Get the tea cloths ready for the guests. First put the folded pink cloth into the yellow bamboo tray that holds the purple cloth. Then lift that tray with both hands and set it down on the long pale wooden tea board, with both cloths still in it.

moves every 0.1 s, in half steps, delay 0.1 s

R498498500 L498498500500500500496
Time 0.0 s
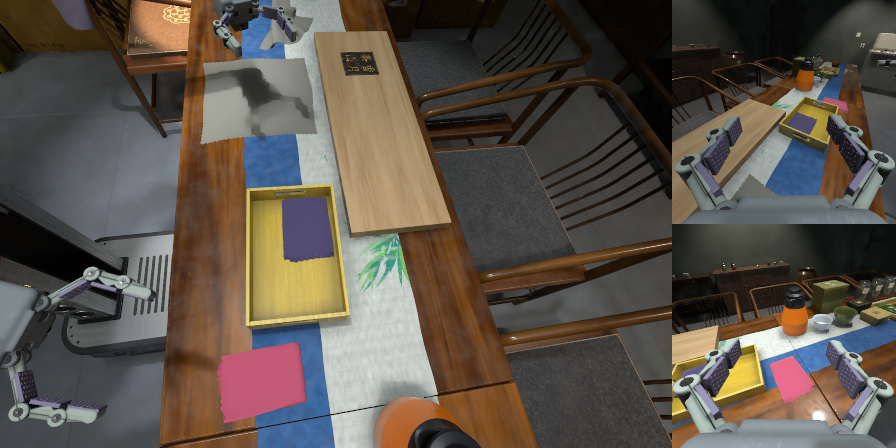C564 R448592255596520480478508403106e321547249 L473597389557512418419491442106e369562409

R500504498 L497502492502502500500
R504510496500498504493 L494508479504506502488
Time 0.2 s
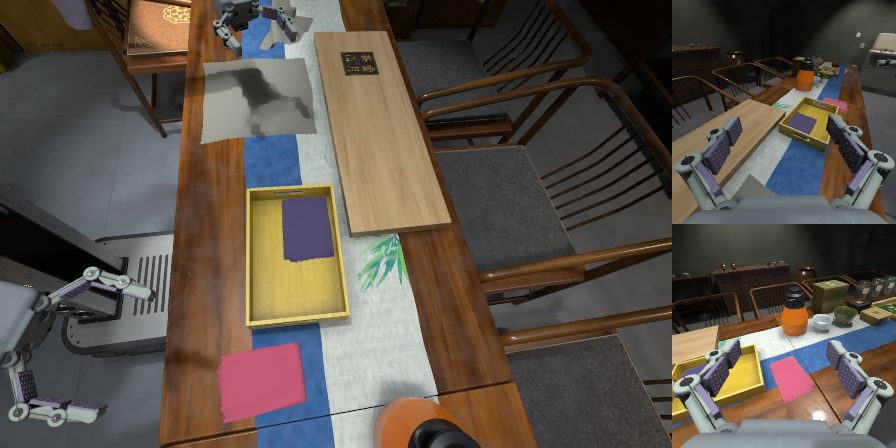C564 R448592255596520480478508403106e321547249 L473597389557512418419491442103e369562409

R510524495499496508500 L491518459510510503500
R517534491501496512490 L487528437514516505485
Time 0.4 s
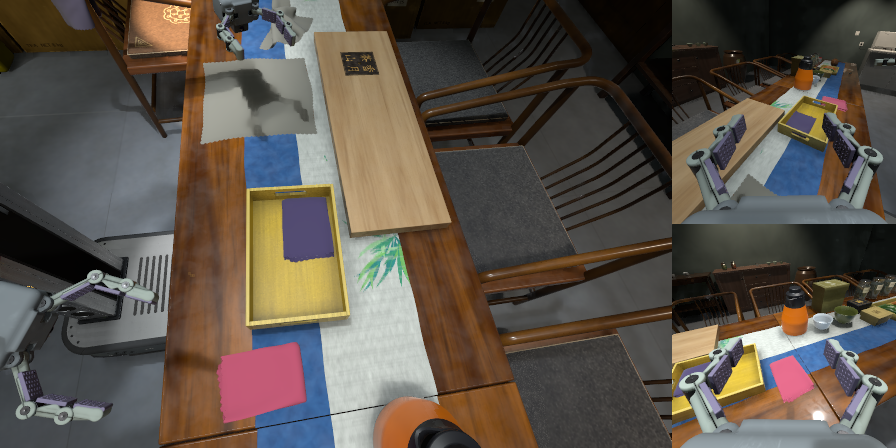C564 R449594255596522481479507403099e322548248 L472598387555514417418491444094e369562408

R521548490501494516500 L484538417519522508500
R527560486500492520489 L480548400523526508481
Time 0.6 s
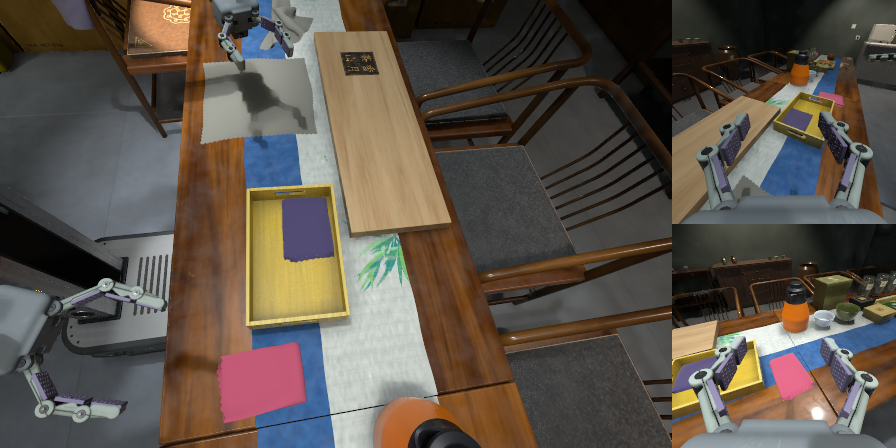C564 R450596254595524481479507402092e323548247 L471600383551518416416492447084e369563407

R531570486500490522500 L478552390527528508500
R537578485500490526487 L475556384529530508481
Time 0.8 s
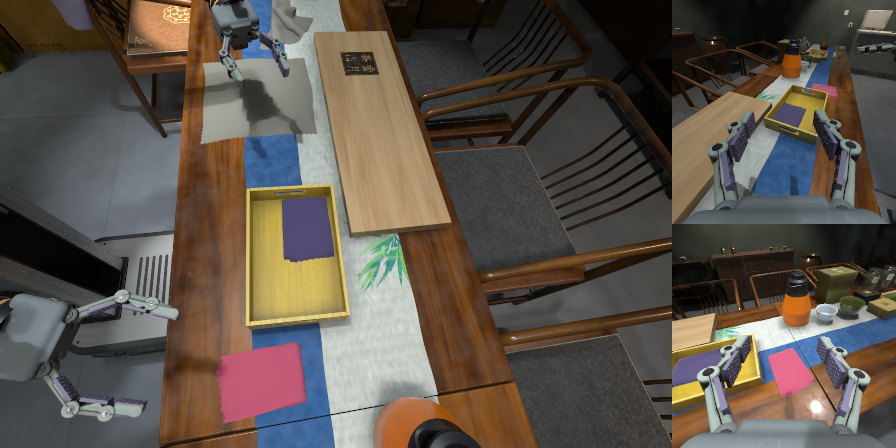C564 R453603253594531484482505402084e328550243 L469606373543526414411494454070e371565401

R537582483500490528500 L475556382529532508500
R539584483500490528489 L475558384530532506482
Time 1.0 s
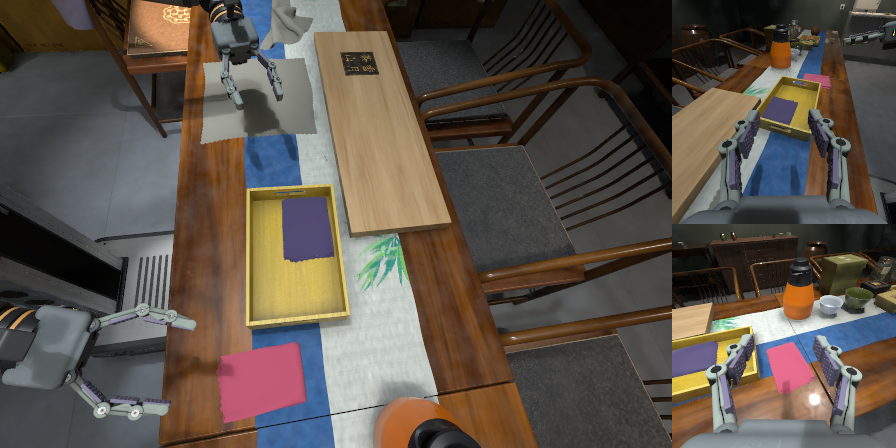C564 R456608252592536486484504401075e330552243 L468609365537532413409495459060e371565398

R537582485498488528500 L475556384530534504500
R535578485498488526494 L475556386530532502486
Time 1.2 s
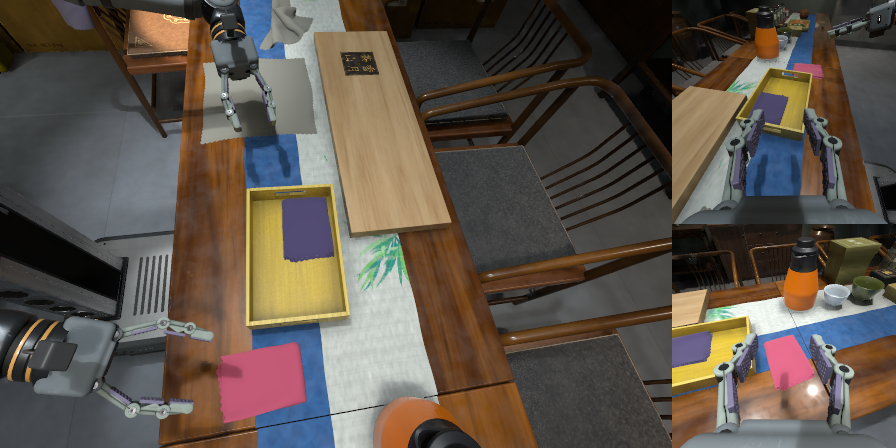C564 R459614251590543489486503401068e335554241 L466614356529540413406497467049e373566392

R529568486498490524500 L478552392528532502500
R523556488498492520500 L479546404524528502494
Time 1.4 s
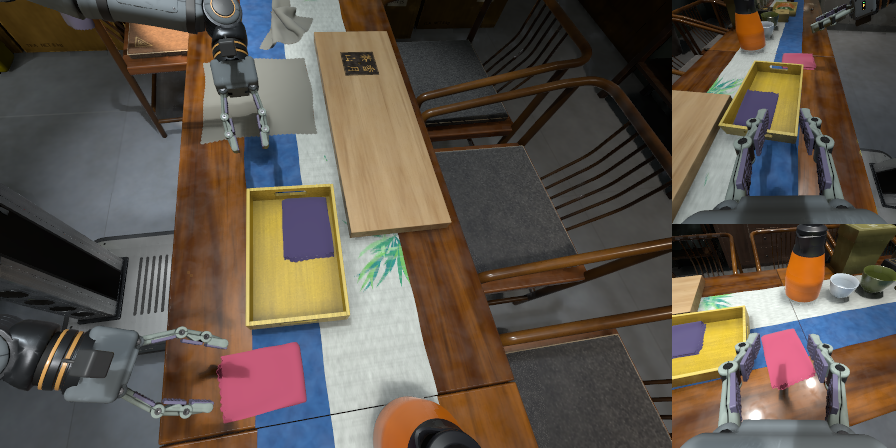C564 R462621249587549491489501401063e340556241 L464619347521547414403499476040e376567385

R517544491499494516500 L482536422520522502500
R512532495499494512500 L486526443516516501500
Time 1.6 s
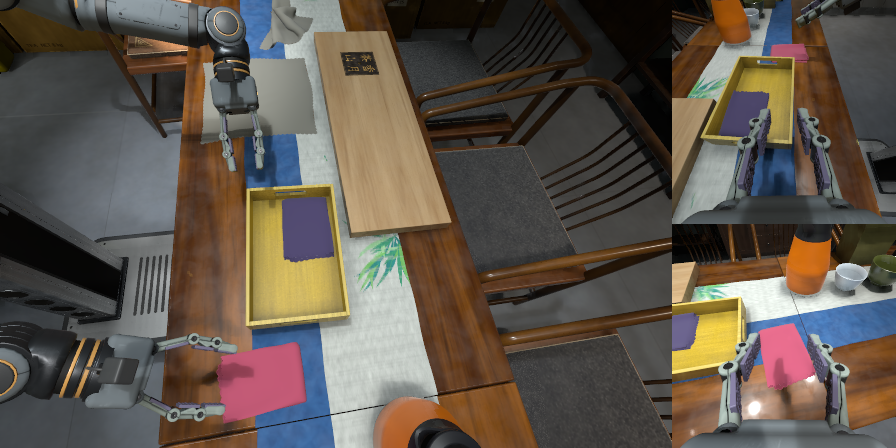C564 R464626248584553493491500400063e344558240 L463623339514552416401499483036e378566379

R508520499 L489516465510510501500
R502508500500498504497 L493508483506506500500
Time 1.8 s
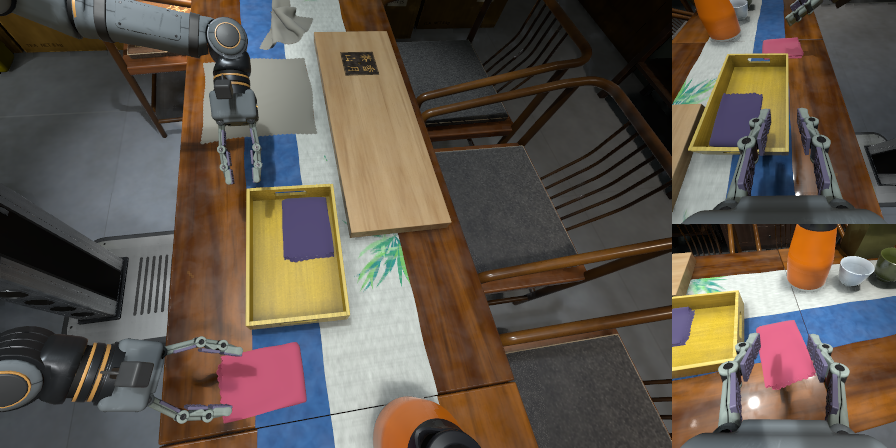C564 R466629248583556494493500400063e346559241 L462625334510556418401500488036e379566375

hold
hold
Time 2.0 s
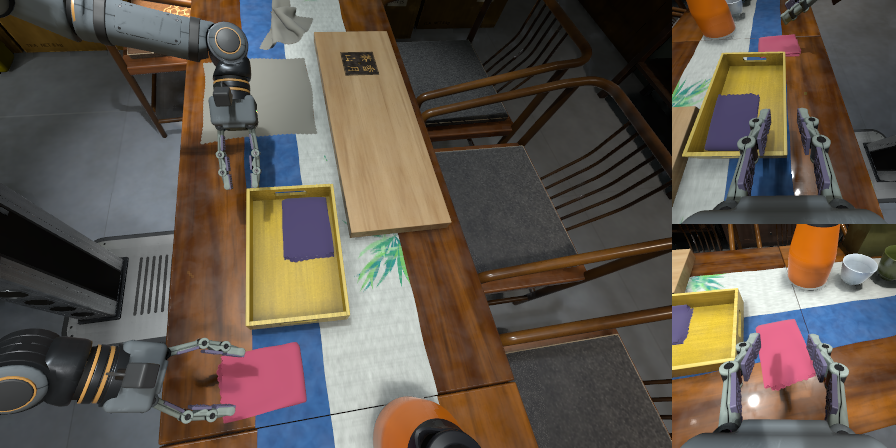C564 R466629248582557494493500400061e348559241 L461626333509557419401500489036e380565374

hold
hold
hold
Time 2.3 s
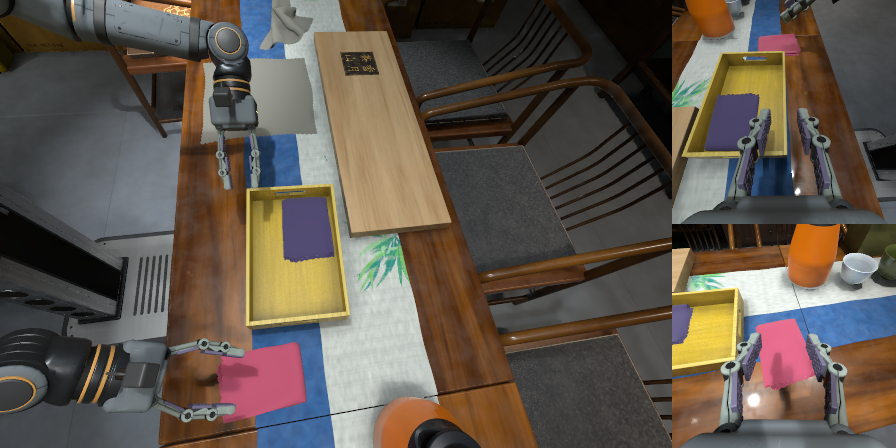C564 R466629248582557494493500400060e348559240 L461626333508558419401500490036e380565374

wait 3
R496496502 L496496504
hold
hold
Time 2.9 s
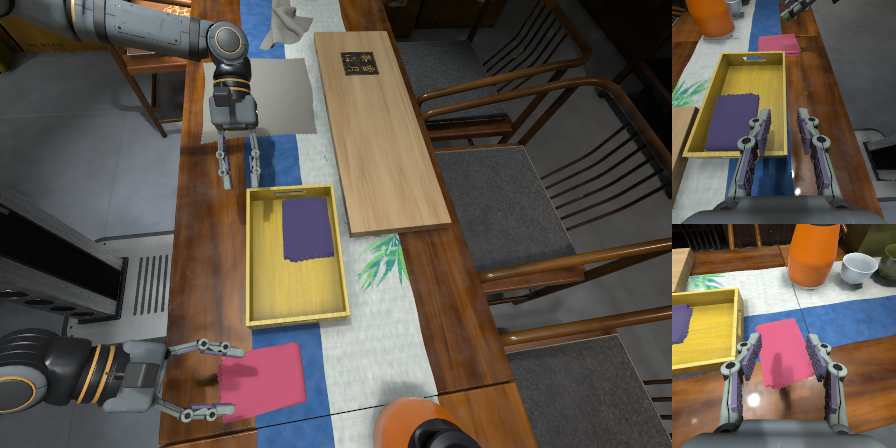C564 R466629248582557494493500400060e347559240 L461626333508558419401500489036e380565374

hold
hold
R498500502 L498502500
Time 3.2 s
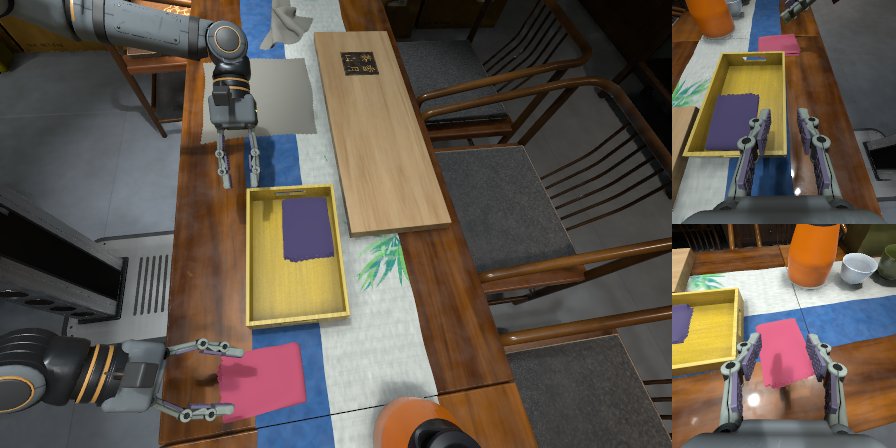C564 R466629248582557494493500400060e347559240 L461625333508558419401500489036e380565374

R498510502e502512500 L498510500e502510500
R498526502e502528500 L498526500e502526500
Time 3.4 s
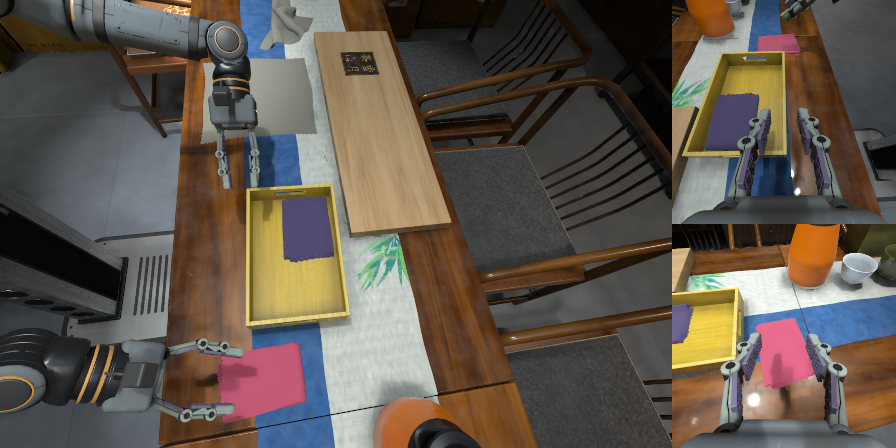C564 R466629248582557494493500400060e347559240 L461626333508558419401500489036e380565374

R498540500e502542498 L498538502e502542500
R498542500e500546498 L498542502e502546500
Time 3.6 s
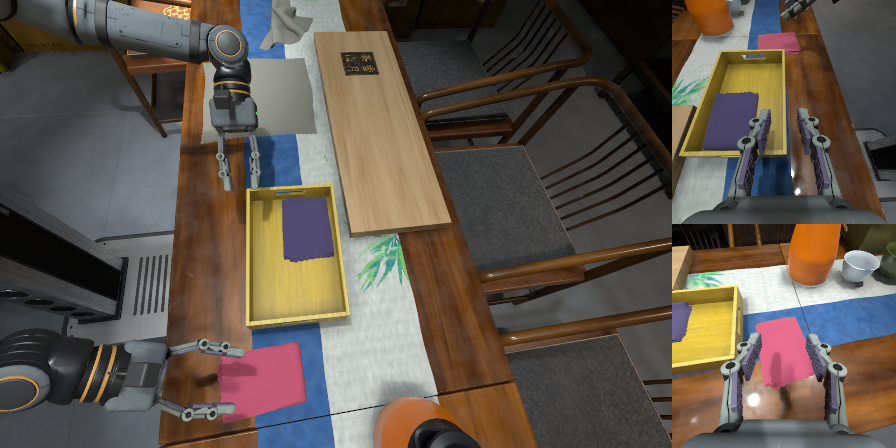C564 R466632248582557494493500400060e347561241 L461628333508558419401500489036e380566374

R498530500e500534498 L500530502e502534500
hold
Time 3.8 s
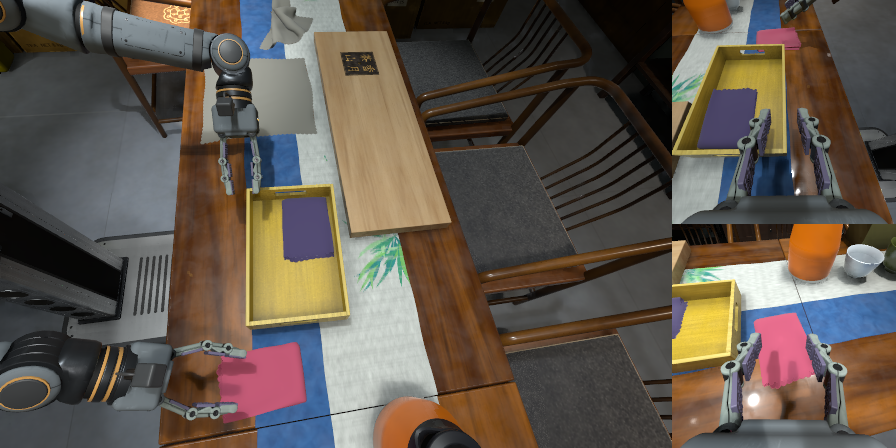C564 R466635248582557494493500400060e347564241 L461632333508558419401500490036e380570374

hold
hold
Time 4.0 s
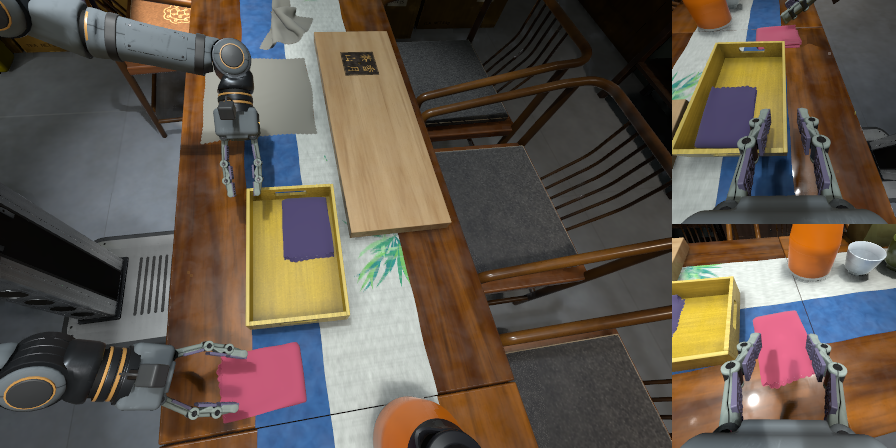C564 R466637248582557494493500400060e347567240 L461633333508558419401500489036e380573374

R500500502
R506510502
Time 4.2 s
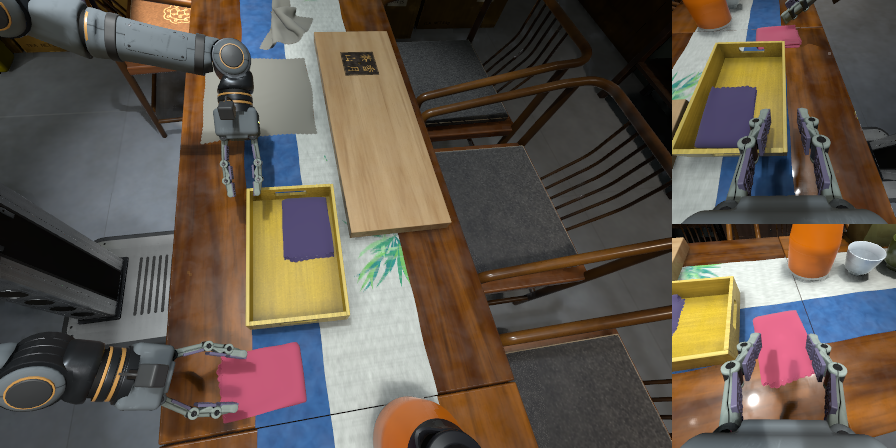C564 R466637248582557494493500400060e347567240 L461633333508558419401500489036e380573374

R516522501500500500503
R528540500
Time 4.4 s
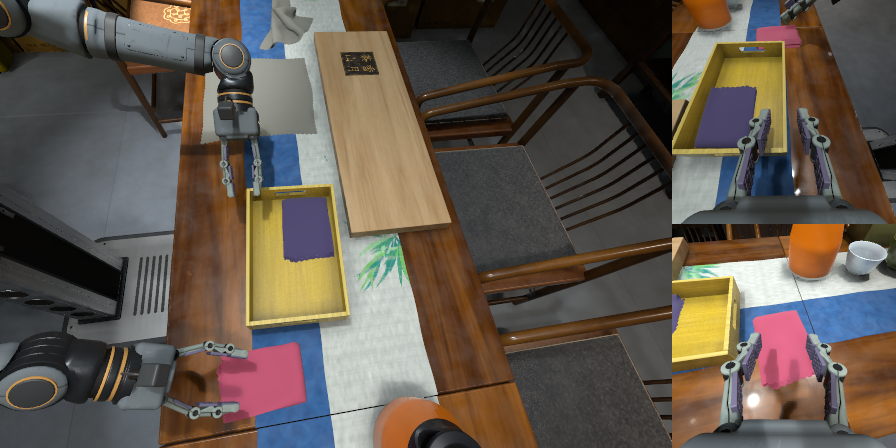C564 R466638248582557494493500400060e348567241 L461633333508558419401500489036e380573374

R540554501
R538560501
